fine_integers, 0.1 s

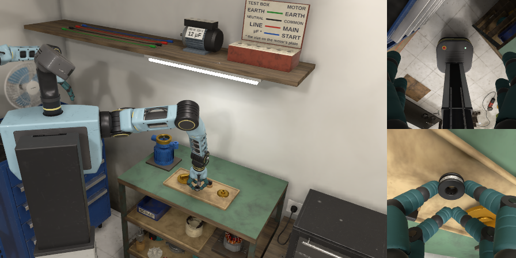R 153 -596 43, 27 -6 -96, 21 98 0, 23, tips 18 -20 131, 19 20 130, -19 6 130, -19 -6 130. L 472 41 416, 0 0 -100, 0 -100 0, 112, tips 19 66 131, 19 -66 131, -19 -66 131, -19 66 131. Base. Camera -1115 -223 1038, 86 -23 -46, -24 -97 4
15300,-59588,4256,2991,28480,-452,2317,1848,-1960,13069,1857,1977,13028,-1857,635,13033,-1857,-622,13040,47249,4134,41618,31416,10,-3,11170,1857,6610,13104,1857,-6607,13105,-1857,-6607,13104,-1857,6613,13102,0,0,0

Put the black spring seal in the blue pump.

17793,-58696,8972,2983,28471,-439,780,1848,-1560,12969,1857,1377,12928,-1857,-65,12733,-1857,78,12740,47275,4163,41618,31422,9,5,11170,1857,6610,13104,1857,-6607,13105,-1857,-6608,13104,-1857,6613,13102,-9,-6,0
